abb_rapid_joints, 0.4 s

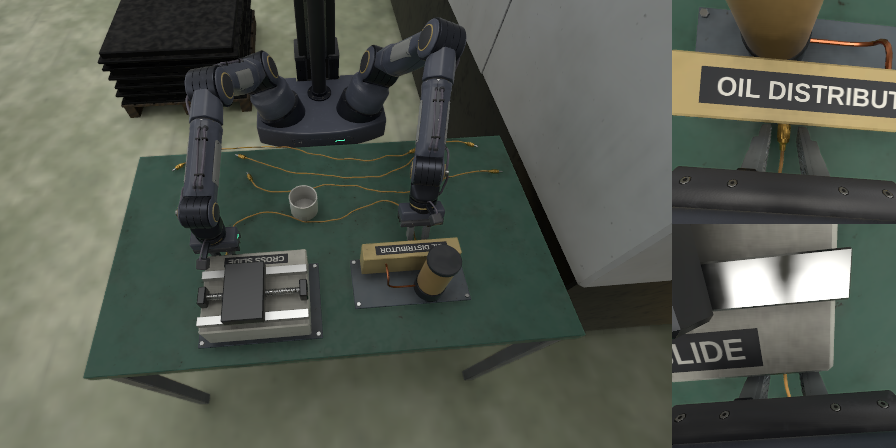R joints 2 57 -10 47 -12 75 -4, 645 -293 900, 0 1 -100, -1 -100 -1, 28. L joints 1 44 1 77 -30 41 16, 643 228 903, 35 -1 -94, -1 -100 0, 28. Torso joints 487. Base. Camera 1096 -36 1785, -51 5 -86, 9 100 0
T_ROB_R: MoveAbsJ [1.8,56.8,-9.7,46.8,-11.8,74.7,-3.8], vmax, fine, tool0;
T_ROB_R: g_MoveTo 27.9;
T_ROB_L: MoveAbsJ [0.8,44.2,1.3,76.9,-30.0,41.3,15.7], vmax, fine, tool0;
T_ROB_L: g_MoveTo 27.9;
Set_torso [486.8];
Set_base [0.0,0.0,0.0];

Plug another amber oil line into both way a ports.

T_ROB_R: MoveAbsJ [1.6,56.1,-9.8,47.4,-11.8,74.9,-3.7], vmax, fine, tool0;
T_ROB_L: MoveAbsJ [0.7,43.5,1.4,77.2,-29.9,41.9,15.6], vmax, fine, tool0;
Set_base [-0.1,0.0,0.0];
